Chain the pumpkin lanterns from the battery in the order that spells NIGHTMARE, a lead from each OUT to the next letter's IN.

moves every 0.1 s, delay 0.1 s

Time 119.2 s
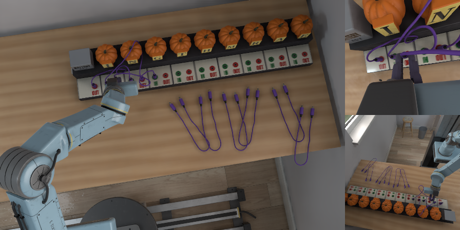C581 R451782325489573567599502515011e419688247

R500507500
hold
hold
hold
hold
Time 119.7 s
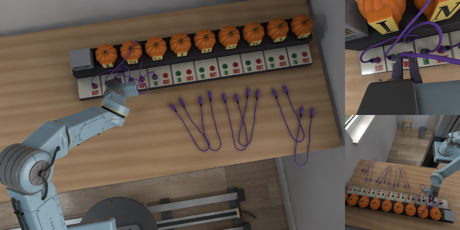C581 R451785325489572568599500516011e418690248

R500501501
R500502501
R500506501
R500508501
R500510501
R500511500
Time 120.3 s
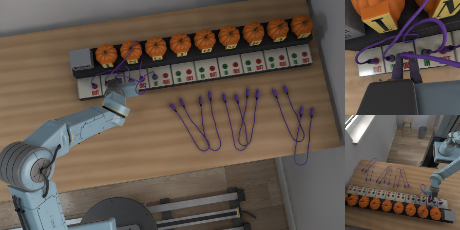C581 R451788326489572568599500516011e418692250

R500511500
R500511500
R501511500
R500512501500500500500
R500511501
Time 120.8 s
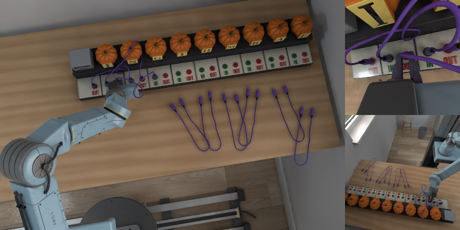C581 R451793326489571569599500516011e418695252

R501508501
R501506501
R501503501
hold
hold
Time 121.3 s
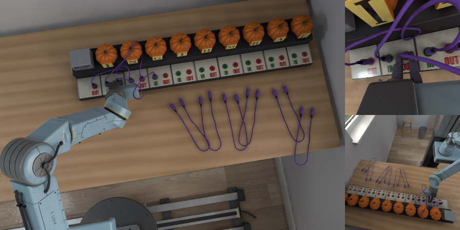C581 R451793326489572569599500516011e417696253

R500502500500500500514
R500501500500500500510
R499500500
R499499500
R499497497
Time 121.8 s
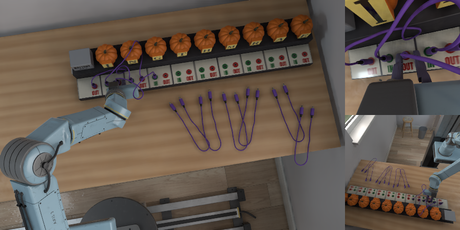C581 R451793326489571569599500516021e417696253

R499494494
R501486489
R502481485
R502477481
R499478481
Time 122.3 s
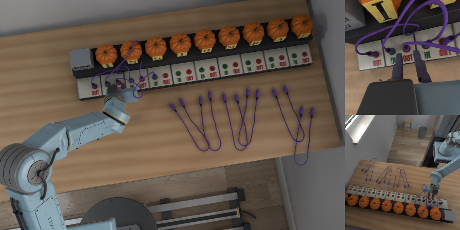C581 R451786320489571569599500516021e417690249

R494481482
R489484485
R486490490500500501500
R486496494500501503500
R495500496499504507500
